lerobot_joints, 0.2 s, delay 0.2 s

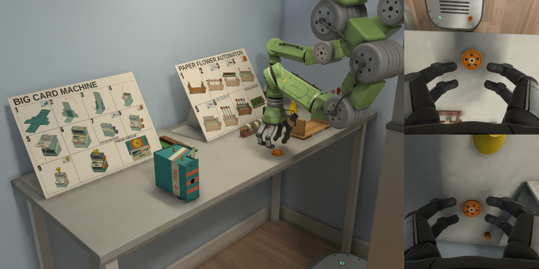R joints 9 45 10 36 36 -112 -73, 658 -288 828, 0 -1 -100, -20 98 0, 48, tips 18 -32 131, 18 32 132, -18 32 131, -18 -33 131. L joints -12 -56 71 88 47 -131 -29, 320 145 829, 0 0 -100, -2 100 0, 48, tips 19 32 131, 18 -32 131, -18 -32 131, -18 32 131. Torso joints 704. Base. Camera -526 1270 1426, 69 -63 -37, -68 -73 -3
{"right_j1.pos": 8.7, "right_j2.pos": 45.2, "right_j3.pos": 10.2, "right_j4.pos": 36.4, "right_j5.pos": 36.4, "right_j6.pos": -112.2, "right_j7.pos": -73.3, "right_grip.pos": 38, "right_thumb_x.pos": 18.4, "right_thumb_y.pos": -32.3, "right_thumb_z.pos": 131.1, "right_index_x.pos": 18.4, "right_index_y.pos": 32.1, "right_index_z.pos": 131.6, "right_middle_x.pos": -18.4, "right_middle_y.pos": 32.2, "right_middle_z.pos": 131.2, "right_ring_x.pos": -18.4, "right_ring_y.pos": -32.6, "right_ring_z.pos": 131.3, "left_j1.pos": -12.2, "left_j2.pos": -56.1, "left_j3.pos": 71.5, "left_j4.pos": 88.2, "left_j5.pos": 47.4, "left_j6.pos": -130.5, "left_j7.pos": -29.4, "left_grip.pos": 38, "left_thumb_x.pos": 18.5, "left_thumb_y.pos": 32.3, "left_thumb_z.pos": 131.3, "left_index_x.pos": 18.4, "left_index_y.pos": -32.2, "left_index_z.pos": 131.2, "left_middle_x.pos": -18.4, "left_middle_y.pos": -32.3, "left_middle_z.pos": 131.3, "left_ring_x.pos": -18.4, "left_ring_y.pos": 32.0, "left_ring_z.pos": 131.2, "t1.pos": 704.5, "forward.pos": 0.0, "left.pos": 0.0, "turn_left.pos": 0.0}

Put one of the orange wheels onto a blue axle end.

{"right_j1.pos": 8.7, "right_j2.pos": 47.9, "right_j3.pos": 5.3, "right_j4.pos": 33.4, "right_j5.pos": 32.6, "right_j6.pos": -104.7, "right_j7.pos": -77.0, "right_grip.pos": 39, "right_thumb_x.pos": 18.4, "right_thumb_y.pos": -32.4, "right_thumb_z.pos": 131.1, "right_index_x.pos": 18.4, "right_index_y.pos": 32.9, "right_index_z.pos": 131.4, "right_middle_x.pos": -18.4, "right_middle_y.pos": 33.1, "right_middle_z.pos": 131.3, "right_ring_x.pos": -18.4, "right_ring_y.pos": -32.7, "right_ring_z.pos": 131.5, "left_j1.pos": -12.1, "left_j2.pos": -53.2, "left_j3.pos": 66.2, "left_j4.pos": 86.9, "left_j5.pos": 43.9, "left_j6.pos": -124.7, "left_j7.pos": -33.2, "left_grip.pos": 39, "left_thumb_x.pos": 18.5, "left_thumb_y.pos": 32.2, "left_thumb_z.pos": 131.9, "left_index_x.pos": 18.4, "left_index_y.pos": -31.7, "left_index_z.pos": 131.4, "left_middle_x.pos": -18.4, "left_middle_y.pos": -31.8, "left_middle_z.pos": 131.5, "left_ring_x.pos": -18.4, "left_ring_y.pos": 31.6, "left_ring_z.pos": 131.4, "t1.pos": 704.5, "forward.pos": 0.1, "left.pos": 0.0, "turn_left.pos": 0.0}
